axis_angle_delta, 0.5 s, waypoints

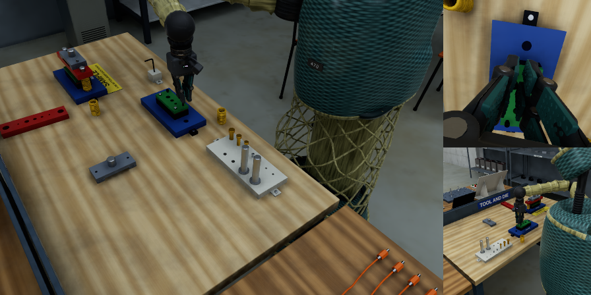R 565 -231 933, 1 0 -100, 98 -22 1, 8. Base. Camera 1162 624 1632, -50 -56 -67, -75 66 1

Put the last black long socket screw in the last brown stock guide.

position: 0.0 0.0 -1.4; rotation: 0.64 0.77 -0.03 0.5; gripper: 0.0
base: 0.0 0.0 0.0
